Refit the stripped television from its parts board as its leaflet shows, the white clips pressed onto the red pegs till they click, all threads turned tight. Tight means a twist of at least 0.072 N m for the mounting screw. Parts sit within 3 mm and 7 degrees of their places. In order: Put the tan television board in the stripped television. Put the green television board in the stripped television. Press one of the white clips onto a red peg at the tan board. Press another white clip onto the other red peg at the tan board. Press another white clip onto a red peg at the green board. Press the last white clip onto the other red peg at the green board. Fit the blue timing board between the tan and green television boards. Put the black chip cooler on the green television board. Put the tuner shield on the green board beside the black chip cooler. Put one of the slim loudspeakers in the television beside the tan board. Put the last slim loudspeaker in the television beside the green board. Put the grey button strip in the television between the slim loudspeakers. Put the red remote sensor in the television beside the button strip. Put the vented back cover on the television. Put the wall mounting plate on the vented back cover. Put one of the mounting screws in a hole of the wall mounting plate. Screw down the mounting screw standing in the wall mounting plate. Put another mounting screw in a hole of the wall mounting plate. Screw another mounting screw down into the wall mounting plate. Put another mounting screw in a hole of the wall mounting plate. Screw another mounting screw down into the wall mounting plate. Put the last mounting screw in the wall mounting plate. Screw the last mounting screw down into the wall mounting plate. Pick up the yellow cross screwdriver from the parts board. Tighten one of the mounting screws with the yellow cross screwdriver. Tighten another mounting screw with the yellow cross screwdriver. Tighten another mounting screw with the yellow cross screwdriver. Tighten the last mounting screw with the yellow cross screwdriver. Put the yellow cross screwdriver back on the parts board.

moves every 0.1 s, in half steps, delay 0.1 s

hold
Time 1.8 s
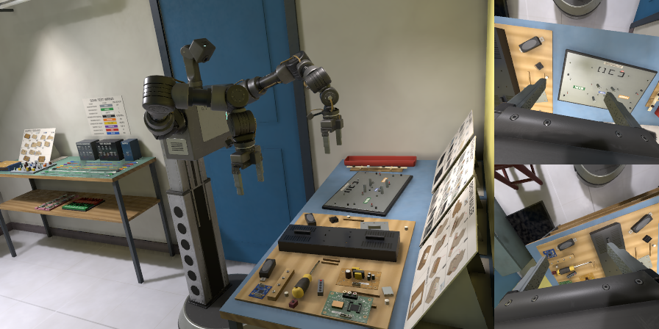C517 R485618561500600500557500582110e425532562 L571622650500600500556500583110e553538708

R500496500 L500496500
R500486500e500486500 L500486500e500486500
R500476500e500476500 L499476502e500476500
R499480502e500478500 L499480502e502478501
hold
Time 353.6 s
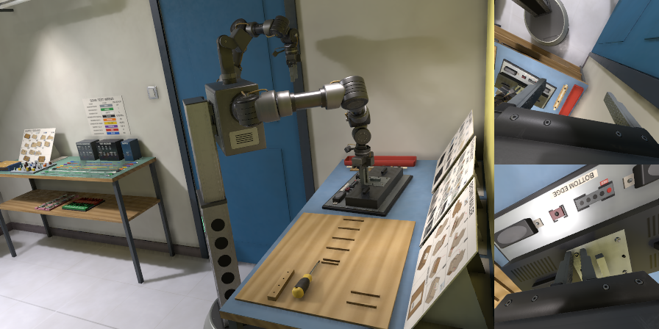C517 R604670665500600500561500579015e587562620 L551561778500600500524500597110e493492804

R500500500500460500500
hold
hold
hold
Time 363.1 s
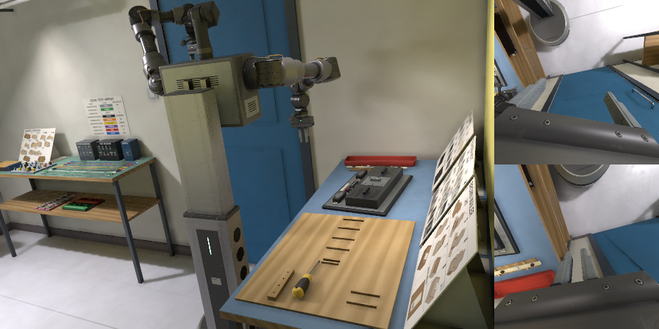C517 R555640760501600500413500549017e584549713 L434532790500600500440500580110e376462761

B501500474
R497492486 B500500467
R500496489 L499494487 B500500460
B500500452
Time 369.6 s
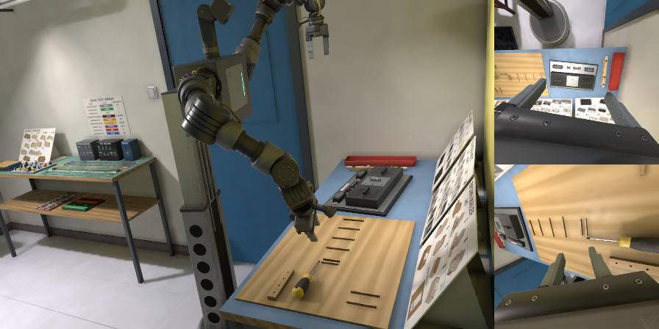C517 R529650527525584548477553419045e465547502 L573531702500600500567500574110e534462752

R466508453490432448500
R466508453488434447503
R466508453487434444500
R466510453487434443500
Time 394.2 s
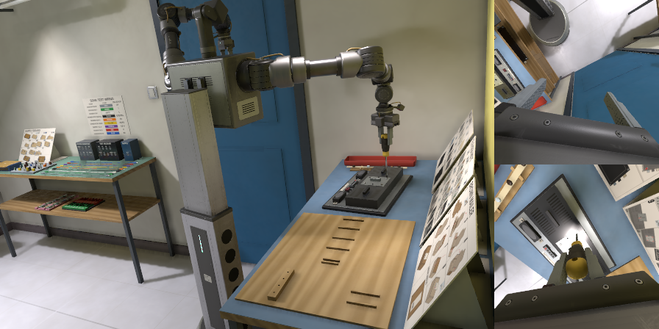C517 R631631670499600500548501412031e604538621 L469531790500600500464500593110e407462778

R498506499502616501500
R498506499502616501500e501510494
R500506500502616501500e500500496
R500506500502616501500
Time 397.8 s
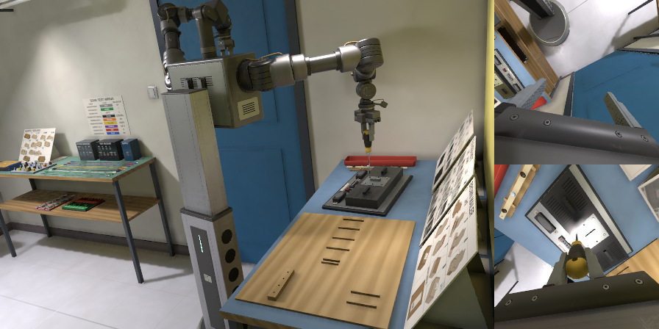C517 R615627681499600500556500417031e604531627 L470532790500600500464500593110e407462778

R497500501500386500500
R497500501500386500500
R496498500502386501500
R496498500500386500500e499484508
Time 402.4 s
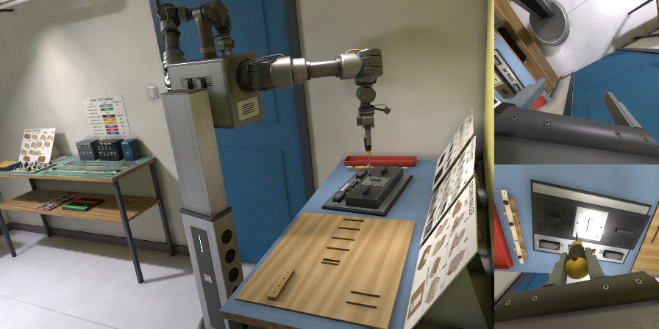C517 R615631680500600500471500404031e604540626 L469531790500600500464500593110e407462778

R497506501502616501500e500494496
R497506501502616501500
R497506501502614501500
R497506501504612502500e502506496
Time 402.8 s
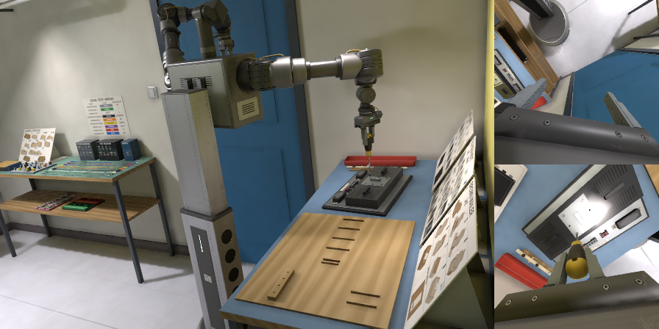C517 R615631680500600500410500456031e604540625 L469531790500600500464500593110e407462778

R499506502504588502500
R502500501500488500500
hold
hold
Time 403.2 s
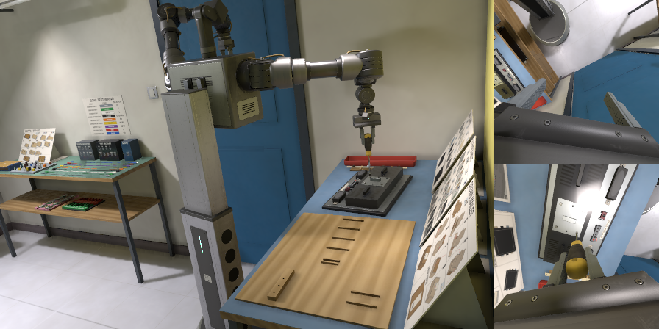C517 R614631680501600500400501499031e604540625 L469532790500600500464500593110e407462778

hold
hold
R499500497501510498500
R500498496503518499500e501490494
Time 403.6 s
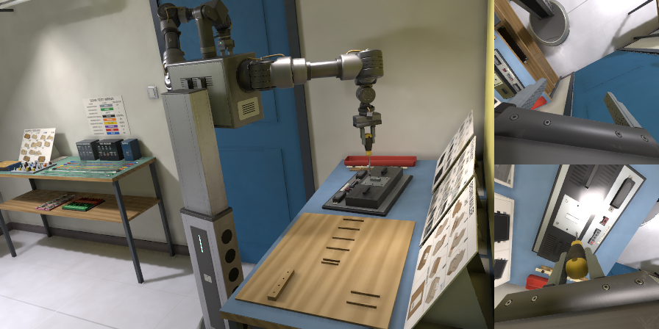C517 R615631680500600500401500489031e604540625 L470532790500600500464500593110e407462778

R500496496503514499500
R501492498500506500500
R498488499
R498482499498496499500
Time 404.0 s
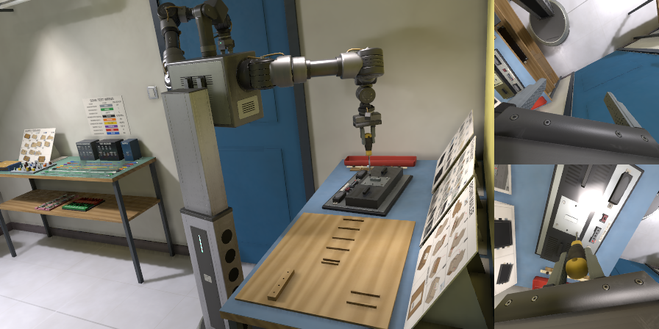C517 R615630679501600502400501498031e604539623 L470532790500600500464500593110e407461779

R496482494500478500500
R491486485500454500500
R484492476500424500500
R479498467500402500500
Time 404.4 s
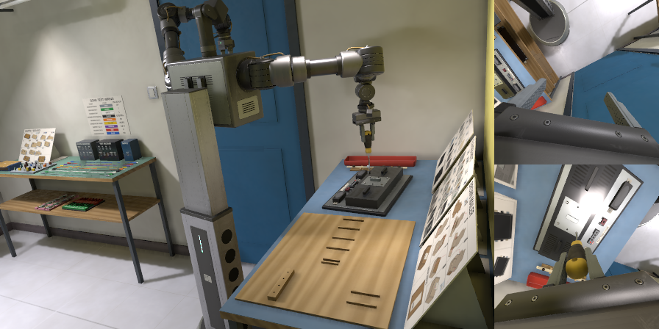C517 R614627678501600501402501483031e604537622 L470532790500600500464500593110e407461779

R475500461500394500500
R474498459500392500500e496490459
R473498460500388500500e494490463
R475498466500390500500e494492469
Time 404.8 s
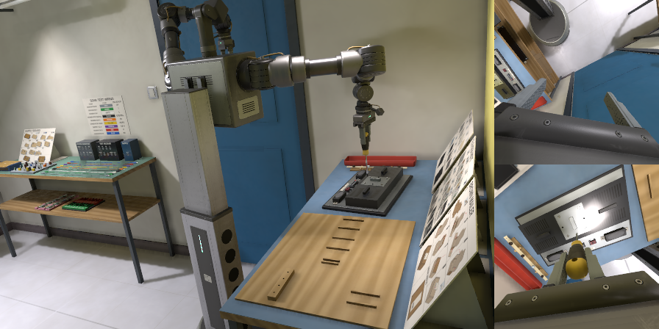C517 R609627671500600501439501421031e603536614 L470532790500600500464500593110e407462779

R479500474500390500500e497490477
R485500483500390500500
R492500494500390500500
R497500501500390500500
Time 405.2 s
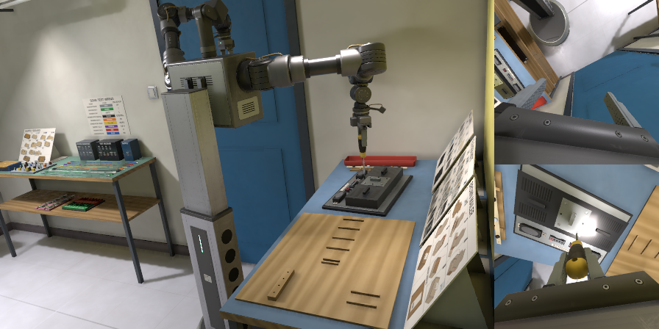C517 R605627665499600501513501401031e602534609 L470531790500600500463500593110e407462779

R498500504500390500500
R499498502500388500500
R497498501500388500500e501490507
R496498500500390500500
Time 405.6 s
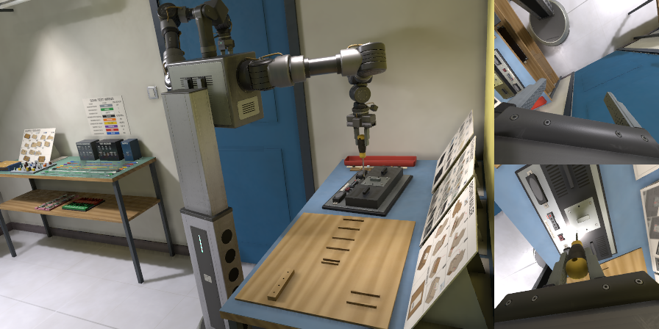C517 R604627665499600500580501440031e602534610 L470532790500600500464500593110e407462779

R496498500500390500500
R496498498500390500500
R498500499500388500500e501492503
R498500499500390500500
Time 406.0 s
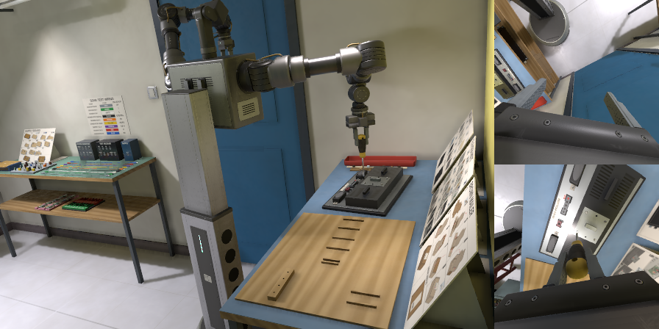C517 R604626665499600499600501506031e602533611 L470531790500600500464500593110e407462778

R496500498500388500500
R496500498500394500500e500492500
R499498497500412500500
R498498499500436500500
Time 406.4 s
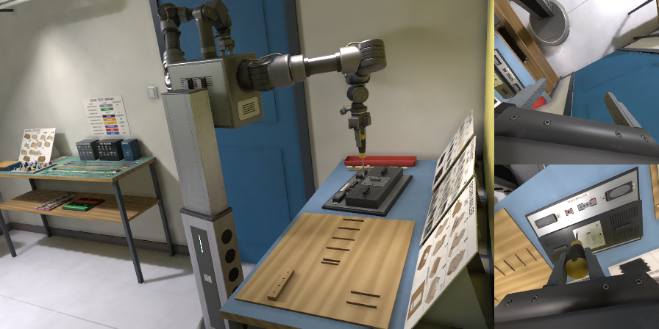C517 R603627665501600499559501581031e602531612 L470532790500600500464500593110e407462778

R498500499500464500500
hold
hold
hold
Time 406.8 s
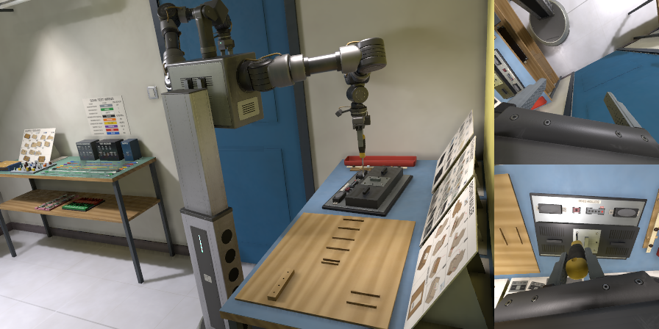C517 R603627665501600499532501595031e602531612 L470532790500600500464500593110e407462778

R503506499500500500500
R504512500
R502514501
R501510503
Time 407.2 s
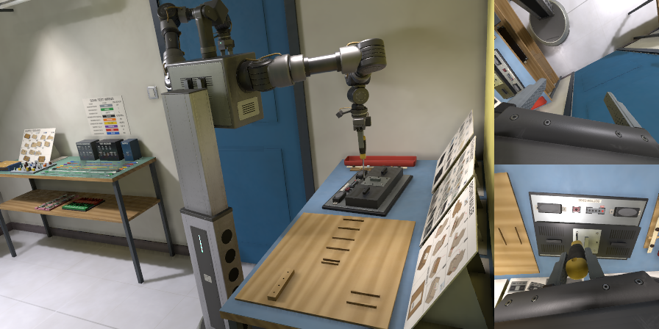C517 R603628665501600499532501595031e602531612 L470532790500600500464500593110e407462778

R500506500
hold
hold
hold
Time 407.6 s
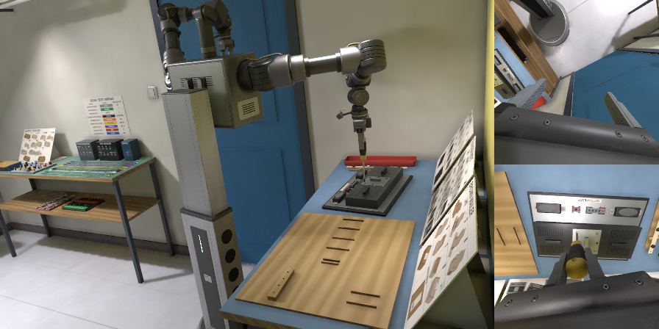C517 R604630665501600499532501595031e603532612 L470532790500600500464500593110e407462778

R500502500500504500500
R500506500500508500500
R500506500500508500500
R500506500500508500500
R500506500500510500500
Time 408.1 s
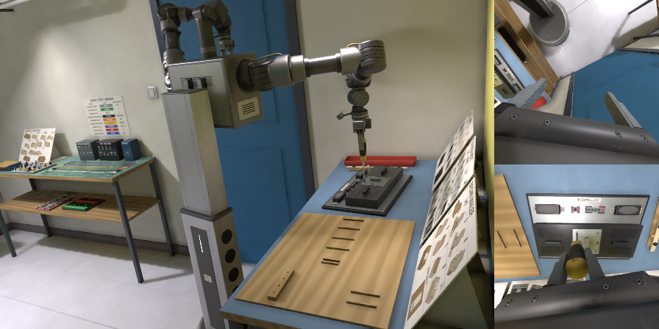C517 R604630665501600499536501593031e603533612 L470532790500600500464500593110e407462778

R500508500500514500500
R500510500500526500500
R500512500500544500500
R502512501501574503500
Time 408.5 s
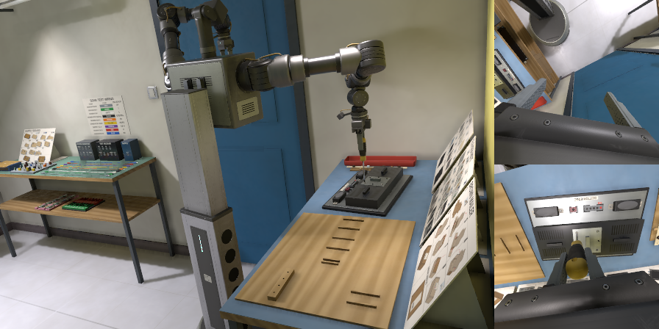C517 R603630665501600498543501590031e603533613 L469532790500600500464500593110e407462778

R502512501501600503500e500504500
R503510499501612503500
R500510500500614500500
R500508500500616500500
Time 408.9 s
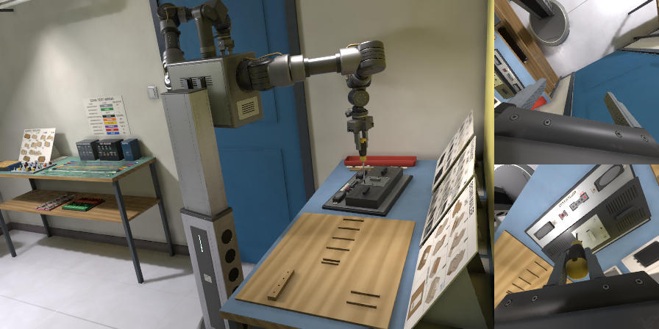C517 R604631665500600498590501545031e603533613 L469532790500600500464500593110e407462779

R501508498501616503500
R503508499501618503500
R501508498501616503500e499506491
R500508500502616501500e498504490
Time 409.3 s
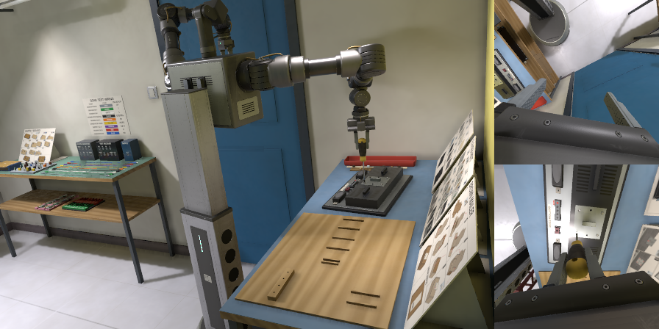C517 R604631665499600499593501464031e603536612 L469532790500600500464500593110e407462779

R500508500502616501500e499508491
R500508500501616503500e499510491
R501508498501618503500
R500508500502616501500
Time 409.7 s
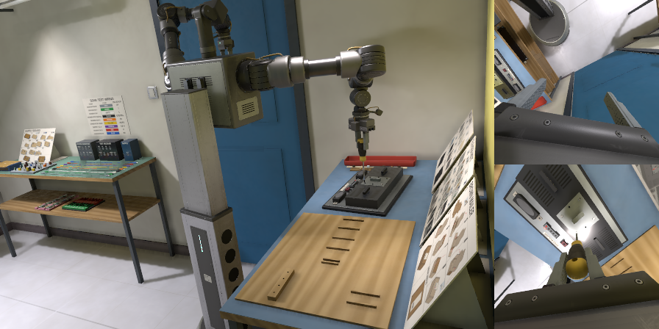C517 R604631665499600500537500407031e602536611 L469531790500600500464500593110e407462778

R500508500502616501500
R500508500502614501500
R500508500502618501500e499506493
R500508500502616501500e498504490
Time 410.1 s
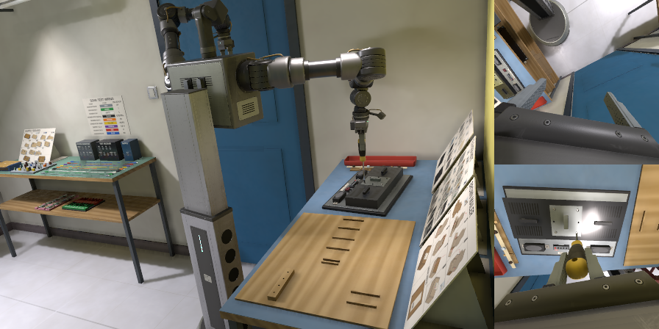C517 R604631665499600501457500410031e602538609 L469532790500600500464500593110e407462778

R500508500502616501500e498504490
R500508500502616501500e498508490
R500508500502612501500e499508497
R500508500502588501500
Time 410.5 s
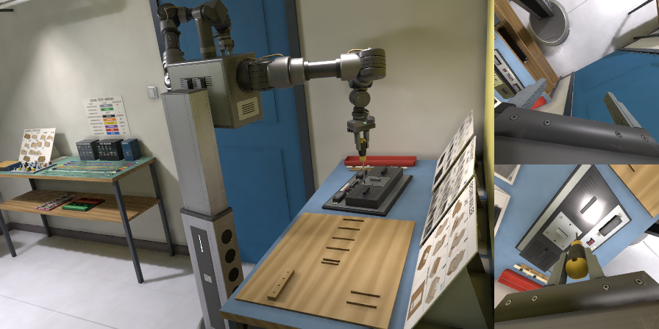C517 R604631664500600501409501460031e602539608 L469531790500600500464500593110e407462778

R502500501500492500500
hold
hold
L500500500
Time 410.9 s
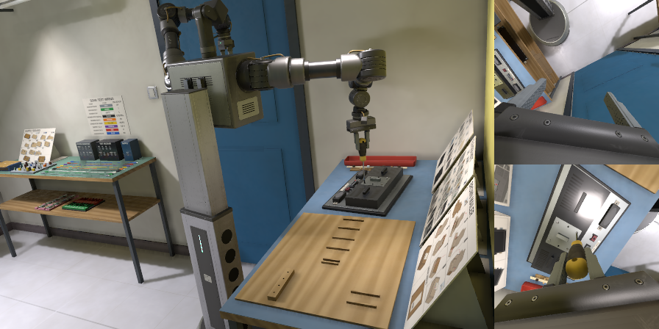C517 R604631664500600501401500485031e602539608 L470532790500600500464500593110e407462779

hold
hold
R500498500
R500492500
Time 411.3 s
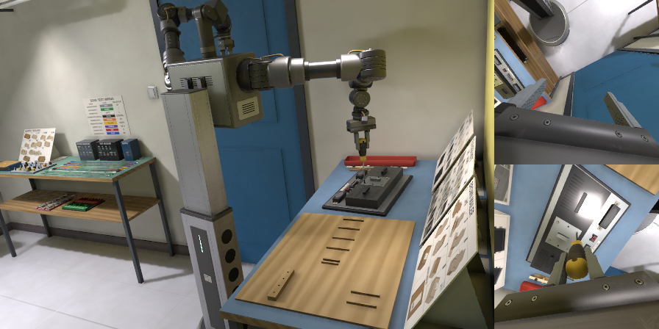C517 R604631664500600501401500485031e602539608 L469532790500600500464500593110e407462779

R502486501
R500480500
R498480499
R498480499e503484499
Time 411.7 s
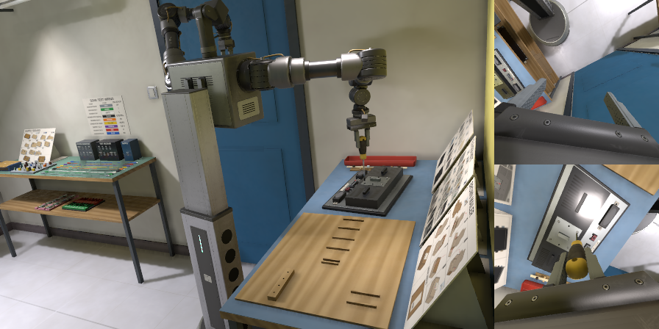C517 R604628664500600501401501485031e601538607 L470532790500600500464500593110e407462779

R500482500e503480503
R500484500497500501500e501482507 Le501502498
R500490500e502486505
R500496500498500499500
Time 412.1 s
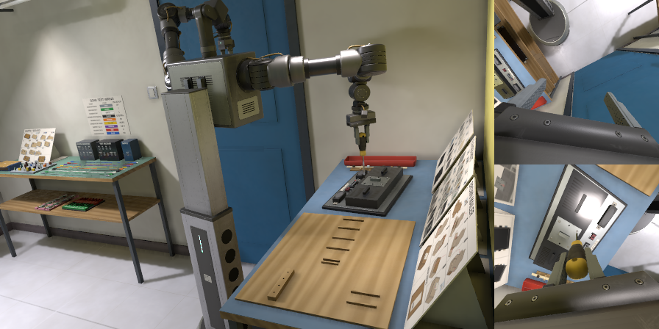C517 R604625664500600500401500485031e602535608 L470532790500600500464500593110e407462779

R500496500
hold
hold
hold
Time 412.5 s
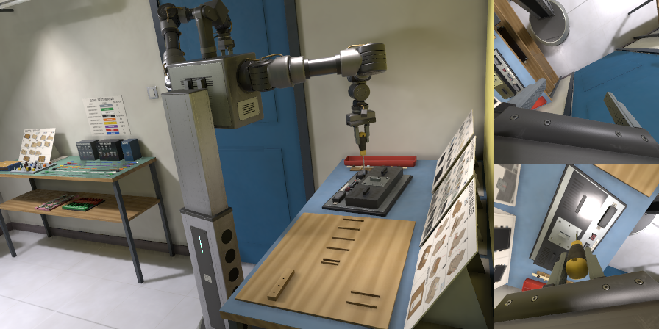C517 R604624664501600500401501485031e602534608 L470532790500600500464500593110e407462778

B500500499
B500500493
B500500484
B500500474
R502500496 B500500465
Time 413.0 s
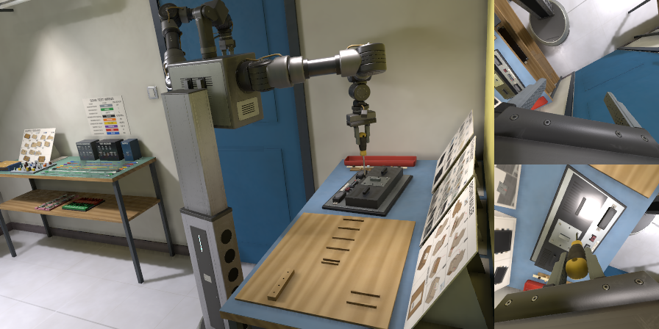C517 R604624661501600500401501487031e601534605 L472532790500600500465500594110e409462779

L503498497 B500500456
R500500496 L503500497 B500500448
B500500442
R499500497 L501500498 B500500434
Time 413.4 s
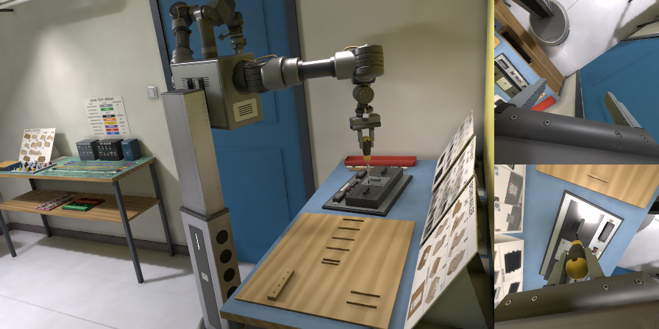C517 R603624642500600500400500499031e593534587 L488532786500600500477500597110e424462783

B500500428
B500500423
B500500420
B500500417
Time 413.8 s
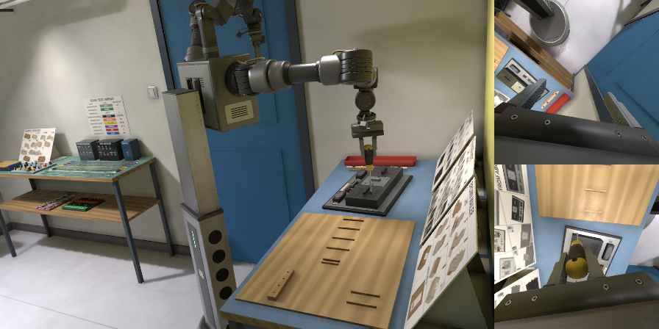C517 R596624611500600500402501519031e574534559 L512532776500600500497500600110e449462786

B500500416
R498498499 B500500416
B500500416
B500500418
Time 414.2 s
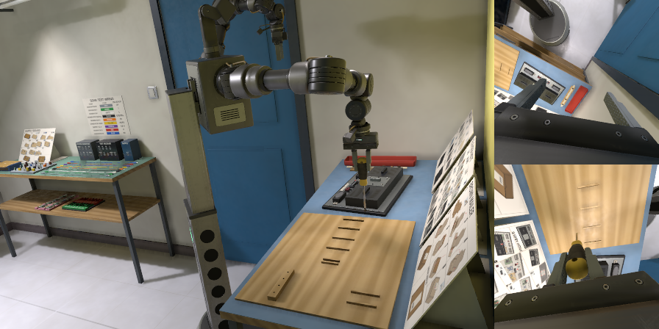C517 R579624577500600500409500543031e545534532 L538532757500600500522500598110e480462782

B500500420
B500500423
B500500430
B500500436
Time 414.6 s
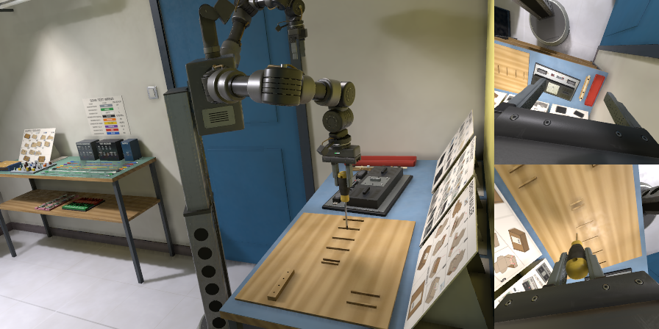C517 R556624549500600500422500562031e512534513 L558532734500600500544500590110e507462772

B500500442
B500500449
R501498503 B500500457
B500500466
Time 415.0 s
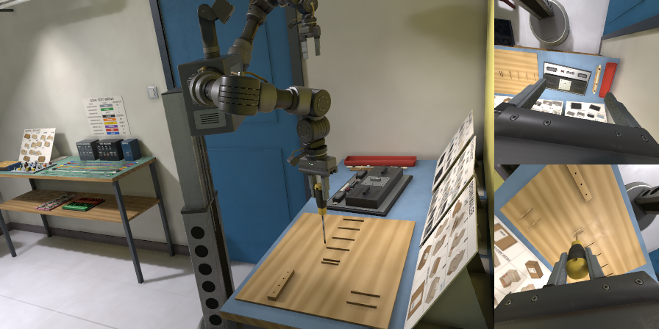C517 R535624533500600500434500575031e486534505 L569532714500600500559500581110e525462761

L498500504 B500500476
R501500503 B500500485
R503498503 L499500506
R503498503
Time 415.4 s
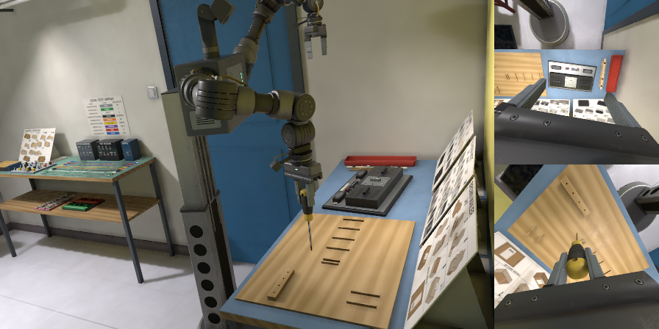C517 R524624527500600500440500580031e474534503 L572532705500600500565500576110e532462755

hold
hold
hold
R498500499500498500500
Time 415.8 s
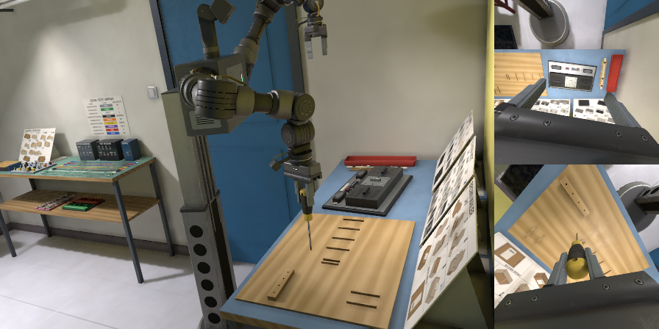C517 R525624527500600499440501580031e474534503 L572532705500600500565500576110e532462755

R499500497503482499500
R499498497505464498500
R497498497507444494500
R498498495508430491500
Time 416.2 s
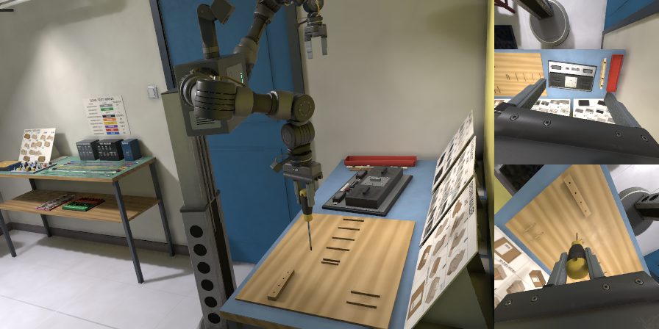C517 R525624526501600501431499572031e473534502 L572532705500600500565500576110e532462755

R496500494509422489500
R496498494507418488500
R497498492506418485500
R497498492506418485500e473498497
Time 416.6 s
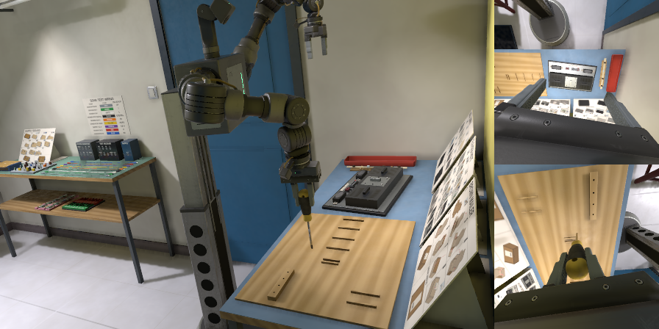C517 R524624526505600508406502533031e466535501 L572532705500600500565500576110e532462755

R496498494505420483500
R498498495504420480500
R496500494504420480500
R496500494502420479500
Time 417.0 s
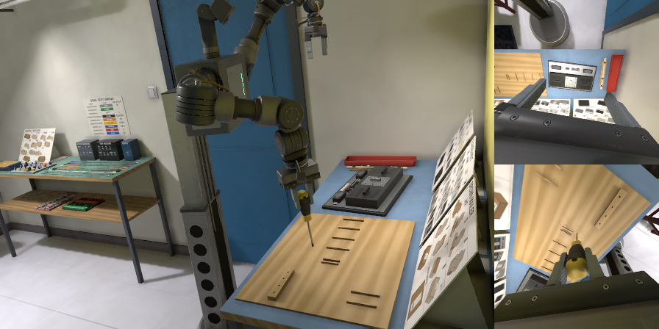C517 R523624524510598517406515469031e460535500 L572532705500600500565500576110e532462755

R494500493501420477500e477496499
R497500492502420475500
R497500492501420472500
R494502493499422471500
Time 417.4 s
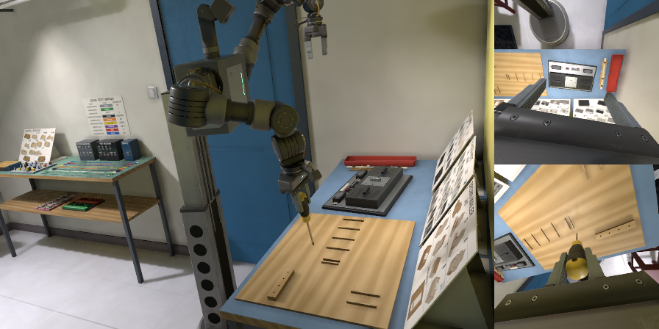C517 R522624523513596524435526429031e456535500 L572532705500600500565500576110e532462755

R494502493500422470500
R496502494498422469500
R497504492497424466500
R496506494497426466500
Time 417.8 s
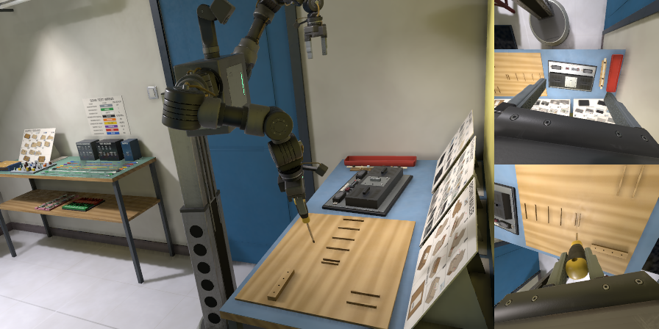C517 R522625521517593533497534406031e453536500 L572532705500600500565500576110e532462755

R496508494496424464500
R496508494495426461500
R497512492493426460500e494502499
R495518491493430460500e500498500
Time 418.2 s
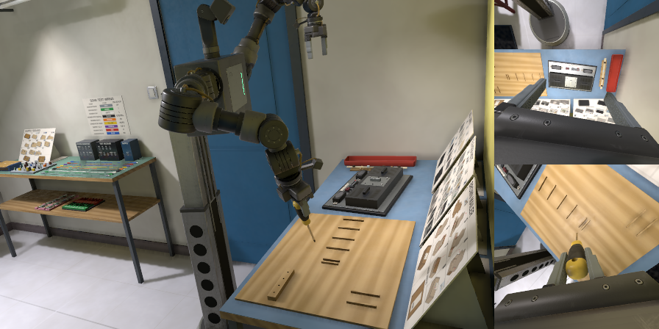C517 R521626520521589541553525419031e450538500 L572532705500600500565500576110e532462755

R496532494493438465500
R497548497495452472500
R499564497498474484500
R501568498
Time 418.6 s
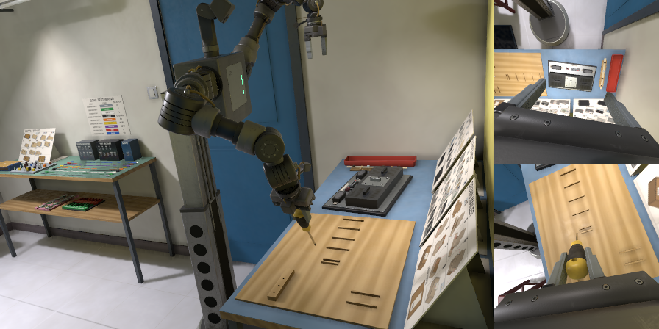C517 R520633518523586546586504450031e452539500 L572532705500600500565500576110e533462755

R500564500
R499550502498500499500
R497528501
R498512499
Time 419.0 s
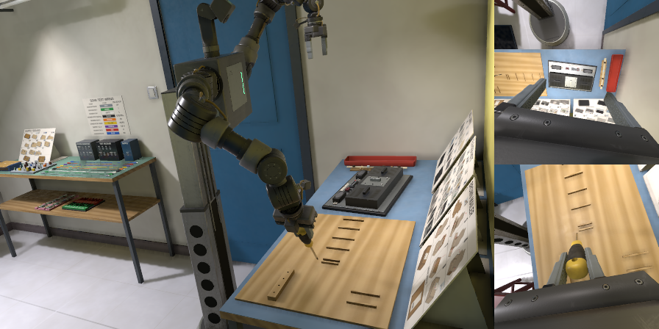C517 R520646518523585547588502453031e458544500 L572532705500600500565500576110e533462755

hold
hold
hold
hold
hold
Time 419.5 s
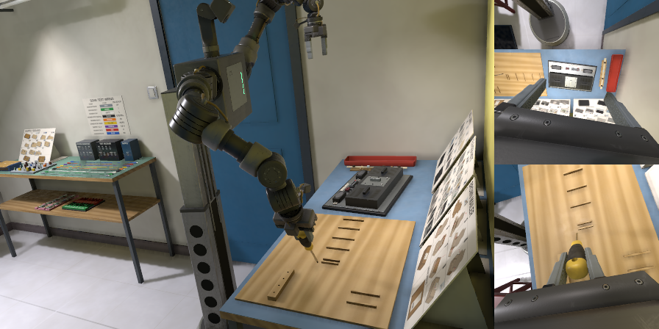C517 R520648518524585547588501453031e458544501 L572532705500600500565500576110e533462755

hold
R499506502
R499512502
R500514500
R499514497
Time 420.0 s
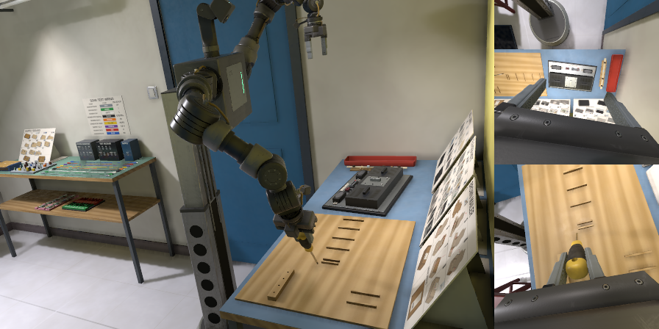C517 R520649518524585547588501453031e459545501 L572532705500600500565500576110e533462755

R491518485
R484530471498500499500
R479538463
R481542462
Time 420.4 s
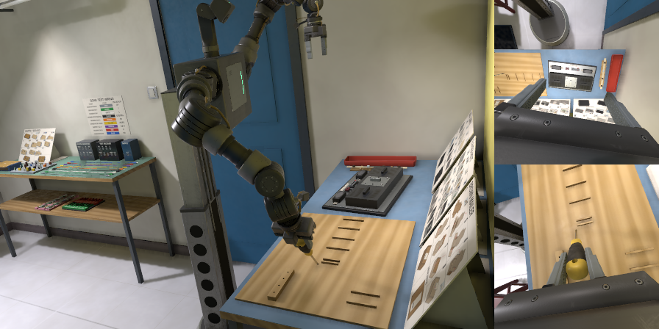C517 R518653515525584548588500453032e459547501 L572532705500600500565500576110e533462755

R482544466
R484548467
R484550471495500502500
R485548474
